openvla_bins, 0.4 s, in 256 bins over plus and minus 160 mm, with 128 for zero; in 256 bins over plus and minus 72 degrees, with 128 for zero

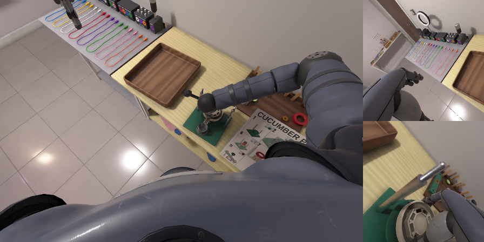R 162 -57 751, 11 47 87, 56 -75 34, 78, tips 14 2 126, 24 96 127, 7 94 125, -10 43 56, -22 41 51. L -272 -277 373, 0 40 92, 46 82 -36, 96, tips 15 12 123, 21 -106 124, 4 -106 125, -13 -107 122, -28 -104 102. Base. Head -12 66. Camera 753, 0 -41 -91

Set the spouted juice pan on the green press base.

128 130 134 128 128 128 212 128 118 127 128 132 127 128 134 128 128 128 128 128 128 128 128 128 128 128 128 128 255 128 128 128 128 128 128 128 128 128 128 128 128 128 128 128 128 128 128 128 128
